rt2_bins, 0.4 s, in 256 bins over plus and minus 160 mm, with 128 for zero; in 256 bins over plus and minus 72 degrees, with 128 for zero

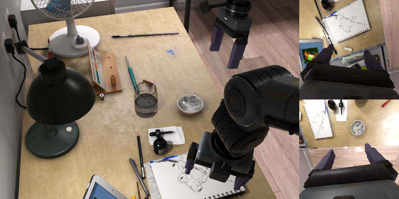R 279 -362 224, 19 14 -97, 2 -99 -14, 94. L 460 -37 194, -1 -20 -98, -81 57 -11, 94. Base. Camera 694 284 799, -20 -67 -71, -95 30 -1

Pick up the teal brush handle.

0 128 128 128 128 128 128 0 128 128 128 128 128 128 0 149 29 133
